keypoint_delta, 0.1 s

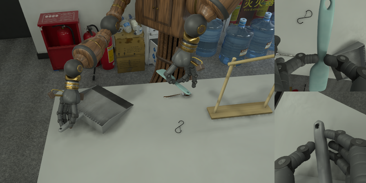R -297 780 626, -9 72 -69, -70 45 56, 23, tips 0 -18 145, 23 16 146, 0 23 146, -23 16 146. L 144 619 695, -22 96 -18, -87 -27 -42, 7, tips 0 15 129, 23 -78 145, 0 -10 130, -23 -78 145. Camera 1584, -1 69 72, 100 1 0

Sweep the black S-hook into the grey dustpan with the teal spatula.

R500499500490508509511494491t500505498i500496499m500496499r500497499 L499484526495496493478495491t500492495i500500500m500511493r500500500
